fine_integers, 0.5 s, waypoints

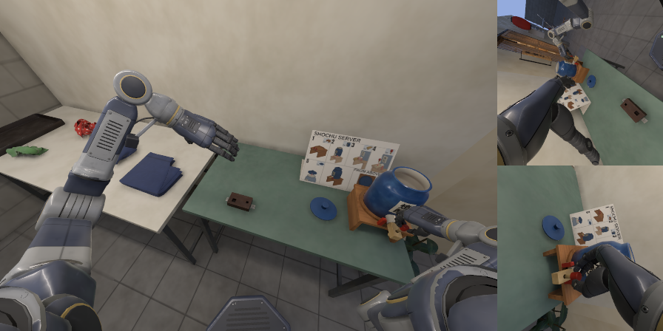R 339 -566 216, 16 -30 -94, 91 41 2, 12, tips 15 31 124, 24 59 125, 6 57 126, -10 43 56, -22 42 51. L 509 95 447, 41 -19 -89, 47 88 3, 96, tips 15 32 111, 21 -125 112, 4 -126 112, -12 -126 109, -29 -120 89. Base. Camera 114 -4 786, 69 -3 -72, -4 -100 0
33945,-56588,21561,15406,23709,-2447,1151,1494,3144,12418,2356,5895,12487,591,5696,12587,-1008,4264,5576,-2182,4178,5063,50896,9540,44684,6610,25956,-1106,9600,1528,3182,11078,2077,-12510,11151,396,-12568,11229,-1245,-12620,10897,-2915,-12021,8915,0,0,0

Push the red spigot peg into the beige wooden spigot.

34039,-56570,20651,15472,23827,-2413,0,1594,4344,12018,2241,5306,12309,591,4896,12187,-1024,4287,5546,-2144,4178,5063,50898,9564,44679,6609,25954,-1112,9600,1530,3111,11144,2071,-12506,11155,387,-12611,11188,-1263,-12619,10939,-2943,-12082,8760,8,-12,1
